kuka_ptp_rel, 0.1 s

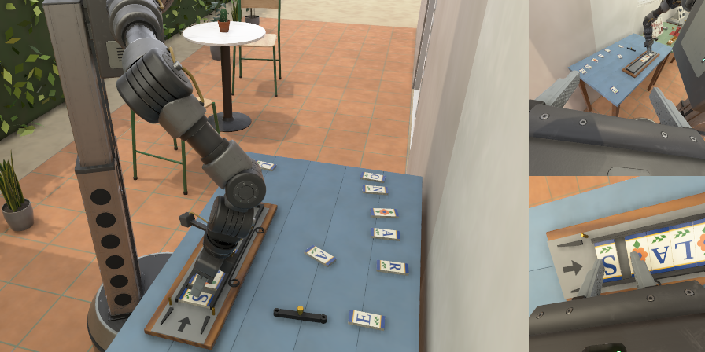R joints 26 87 -78 79 -59 14 110, 141 -668 54, -32 18 -93, 49 87 0, 42. L joints 18 64 27 140 -64 41 -98, 339 257 496, 16 -93 -33, -98 -11 -17, 110. Torso joints 904. Camera 102 -1443 798, 19 83 -53, 97 -23 0

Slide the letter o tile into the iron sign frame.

R: PTP_REL {A1 2.49, A2 -1.77, A3 1.79, A4 0.61, A5 -4.64, A6 -2.43, A7 -0.87}
R: GRIP(53.2)
L: PTP_REL {A1 0.11, A2 0.01, A3 -0.13, A4 0.05, A5 0.05, A6 -0.07, A7 0.08}
